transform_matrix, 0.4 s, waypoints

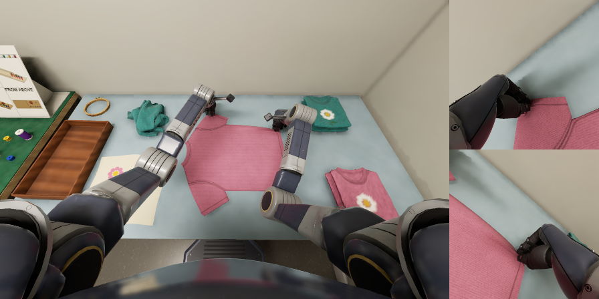R 604 -244 17, 1 0 -100, 100 0 1, 0, tips 15 40 125, 22 52 126, 2 49 127, -13 47 121, -28 49 109. L 700 61 19, 0 0 -100, -100 0 0, 0, tips 14 -42 125, 20 -55 127, 2 -50 126, -13 -47 122, -28 -49 109. Base. Head 0 58. Camera 103 0 630, 53 0 -85, 0 -100 0
right matrix: 0.001 1.000 0.007 0.604 1.000 -0.001 0.001 -0.244 0.001 0.007 -1.000 0.017; gripper: 0.000; thumb: 0.015 0.040 0.125; index: 0.022 0.052 0.126; middle: 0.002 0.049 0.127; ring: -0.013 0.047 0.121; little: -0.028 0.049 0.109
left matrix: 0.000 -1.000 0.000 0.700 -1.000 0.000 -0.002 0.061 0.002 0.000 -1.000 0.019; gripper: 0.000; thumb: 0.014 -0.042 0.125; index: 0.020 -0.055 0.127; middle: 0.002 -0.050 0.126; ring: -0.013 -0.047 0.122; little: -0.028 -0.049 0.109
base: 0.000 0.000 0.000
head: -0.001 1.012

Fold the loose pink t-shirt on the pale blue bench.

right matrix: 0.001 0.999 0.047 0.601 1.000 -0.001 0.001 -0.244 0.001 0.047 -0.999 0.030; thumb: 0.019 0.075 0.108; index: 0.019 0.032 0.117; middle: 0.006 0.037 0.120; little: -0.027 0.050 0.109
left matrix: 0.000 -0.999 0.046 0.694 -1.000 0.000 -0.002 0.061 0.002 -0.046 -0.999 0.050; thumb: 0.019 -0.077 0.108; index: 0.020 -0.032 0.117; middle: 0.005 -0.040 0.120; little: -0.027 -0.050 0.109
